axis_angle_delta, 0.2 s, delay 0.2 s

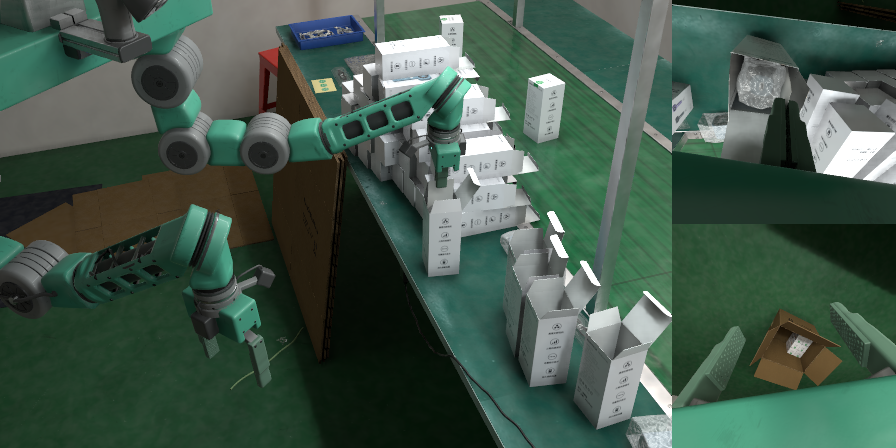R 459 -110 240, 5 5 -100, 100 -3 5, 104. L 440 547 197, -9 12 -99, -66 74 15, 1. Base. Camera 1122 -667 1096, -51 63 -58, 80 60 -5

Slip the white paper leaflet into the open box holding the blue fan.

right position: 0.0 0.0 0.0
left position: 0.3 -0.3 -1.7; rotation: 0.79 0.61 -0.01 5.1; gripper: 1.3
base: 0.0 0.0 0.0
